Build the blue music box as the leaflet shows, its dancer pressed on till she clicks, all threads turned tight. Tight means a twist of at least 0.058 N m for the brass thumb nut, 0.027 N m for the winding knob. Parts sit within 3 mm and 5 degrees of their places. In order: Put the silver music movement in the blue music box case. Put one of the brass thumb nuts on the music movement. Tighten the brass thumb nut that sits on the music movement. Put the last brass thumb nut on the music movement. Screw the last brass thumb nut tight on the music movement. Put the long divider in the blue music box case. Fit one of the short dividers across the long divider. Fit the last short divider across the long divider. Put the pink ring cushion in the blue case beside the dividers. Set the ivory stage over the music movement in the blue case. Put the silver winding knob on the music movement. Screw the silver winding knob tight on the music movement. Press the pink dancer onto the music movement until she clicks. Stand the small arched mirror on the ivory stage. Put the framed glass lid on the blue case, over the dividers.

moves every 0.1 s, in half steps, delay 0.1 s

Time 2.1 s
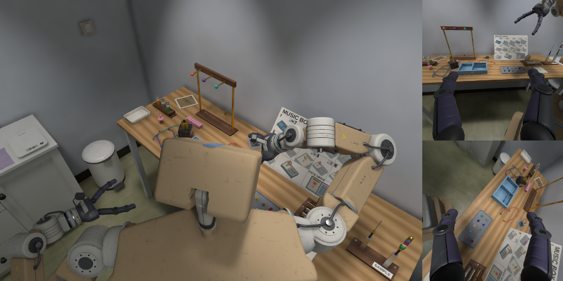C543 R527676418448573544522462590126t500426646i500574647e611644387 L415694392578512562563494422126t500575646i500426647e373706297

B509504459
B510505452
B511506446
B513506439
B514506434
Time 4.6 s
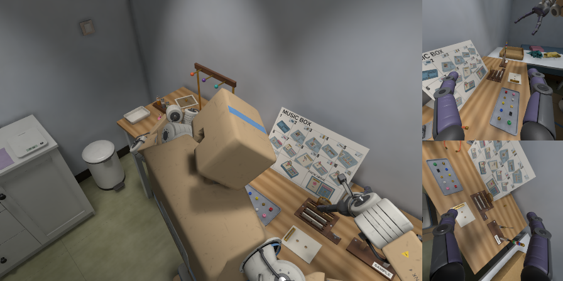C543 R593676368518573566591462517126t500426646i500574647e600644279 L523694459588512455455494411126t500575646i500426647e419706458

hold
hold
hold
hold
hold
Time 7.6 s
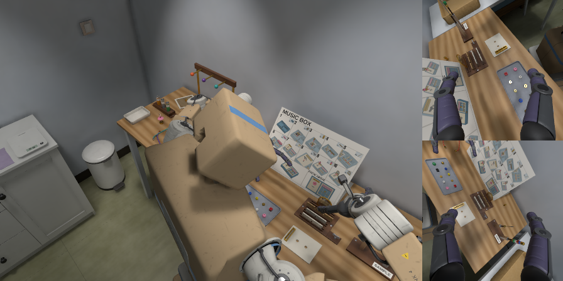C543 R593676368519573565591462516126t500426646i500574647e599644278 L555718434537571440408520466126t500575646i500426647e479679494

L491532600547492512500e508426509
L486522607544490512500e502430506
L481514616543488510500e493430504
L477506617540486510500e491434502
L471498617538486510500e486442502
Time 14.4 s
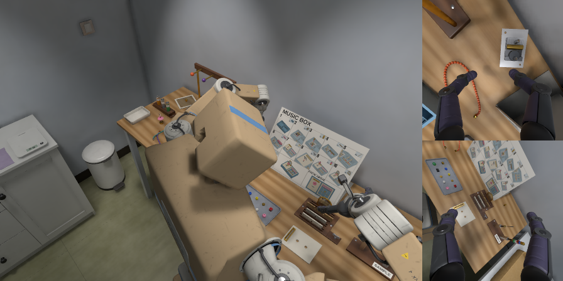C543 R593676368518573566591462516126t500426646i500574647e599644278 L547747524497598521599500514060t500539647i500463647e504656487

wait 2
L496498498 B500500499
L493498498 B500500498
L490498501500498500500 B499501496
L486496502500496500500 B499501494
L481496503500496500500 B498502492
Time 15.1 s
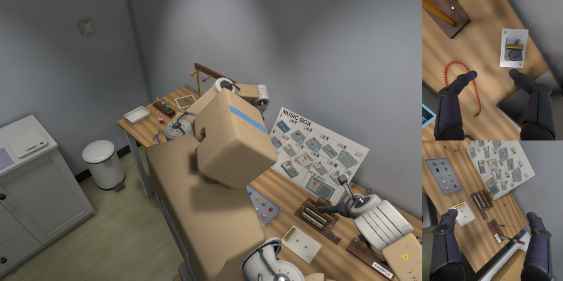C543 R593676367519573565591462516126t500426646i500574647e598644277 L547747524497598521599500514060t500539647i500463647e504656487

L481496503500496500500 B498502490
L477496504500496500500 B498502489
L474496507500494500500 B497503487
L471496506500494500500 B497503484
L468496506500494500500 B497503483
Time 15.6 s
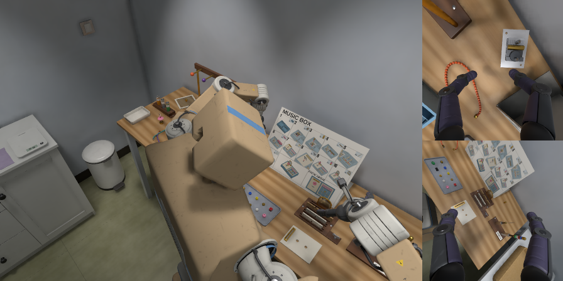C543 R592676364521573565592462512126t500426646i500574647e593644274 L546747524496598521599500514060t500539647i500463647e503655490

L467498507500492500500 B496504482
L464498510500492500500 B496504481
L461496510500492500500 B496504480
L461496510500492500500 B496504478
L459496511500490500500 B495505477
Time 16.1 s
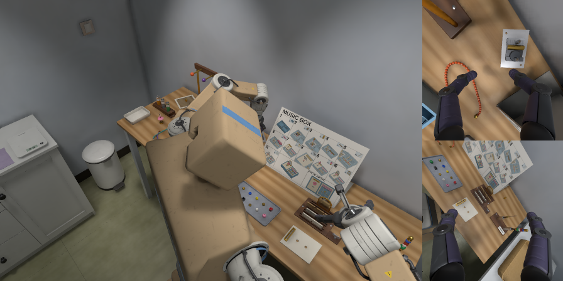C543 R589676358526573563592462506126t500426646i500574647e584644268 L546747524497598521599500514060t500539647i500463647e502655494

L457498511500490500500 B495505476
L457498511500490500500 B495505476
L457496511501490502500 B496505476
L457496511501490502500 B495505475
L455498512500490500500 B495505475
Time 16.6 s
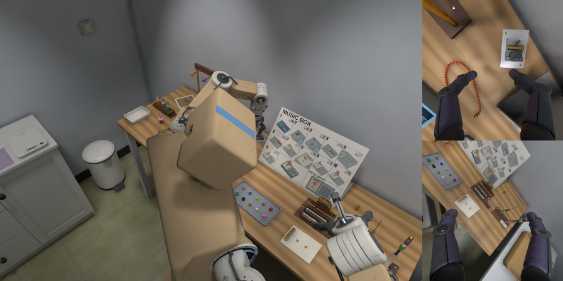C543 R585676351531573560593462498126t500426646i500574647e572644261 L546747524496598521599500514060t500539647i500463647e502654499

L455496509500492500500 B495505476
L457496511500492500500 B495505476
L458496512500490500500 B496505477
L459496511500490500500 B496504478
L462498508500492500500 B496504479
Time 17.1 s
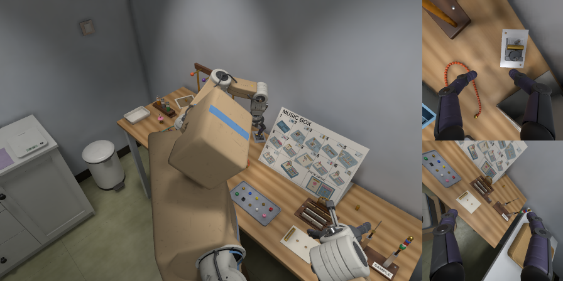C543 R580676343537573557592462489126t500426646i500574647e560644256 L546747524497598522599500514060t500539647i500463647e501655503

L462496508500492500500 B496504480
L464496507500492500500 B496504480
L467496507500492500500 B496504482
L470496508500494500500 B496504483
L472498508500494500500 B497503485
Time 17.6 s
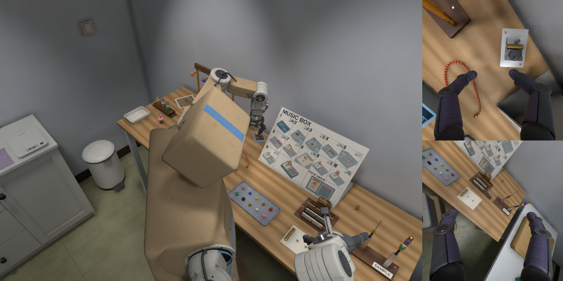C543 R576676338541573554591462483126t500426646i500574647e549644252 L546747524497598521599500514060t500539647i500463647e501655507

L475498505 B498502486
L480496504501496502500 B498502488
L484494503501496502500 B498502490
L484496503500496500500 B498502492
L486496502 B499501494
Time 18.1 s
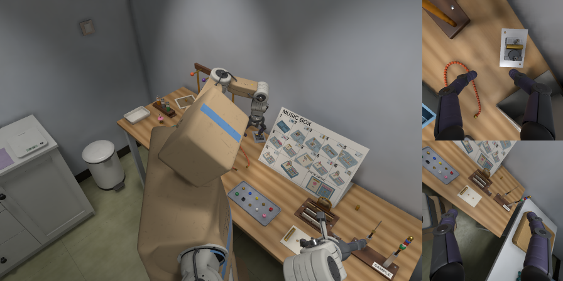C543 R573676334543573552590462478126t500426646i500574647e541644250 L547747524496598522599501513060t500539647i500463647e502656508

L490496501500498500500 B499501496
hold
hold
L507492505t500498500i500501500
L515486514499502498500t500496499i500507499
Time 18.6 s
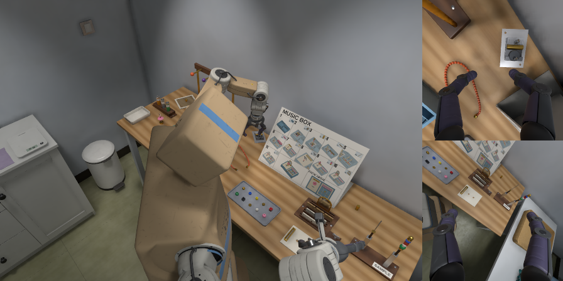C543 R572676334544573552590462477126t500426646i500574647e539644250 L547747524496598521599501514060t500539647i500463647e501656509

L529482528496506498500t500499500i500501500
L542480540493508498500t500499500
L545488543494508500500i500498500
L538498538496508498500
L522506526
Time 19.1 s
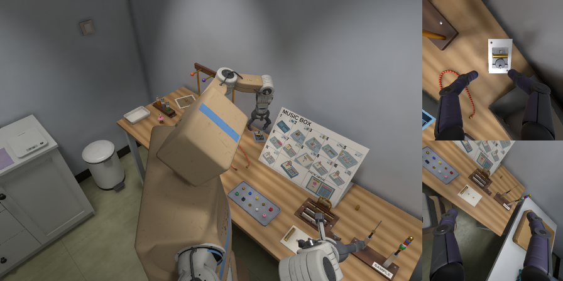C543 R572676334544573552590462477126t500426646i500574647e540644250 L555744532498599517600501509055t500536646i500464647e510655506

L508508512500502497500
L500504503
L497500500
hold
L499498498
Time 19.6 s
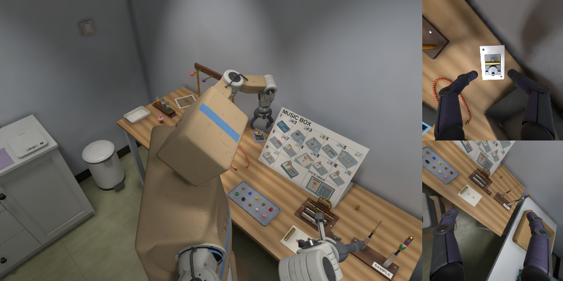C543 R572676334544573552590462477126t500426646i500574647e539644250 L559746536499599516600500507055t500536646i500464647e514657504

hold
hold
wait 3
L499494496
hold
hold
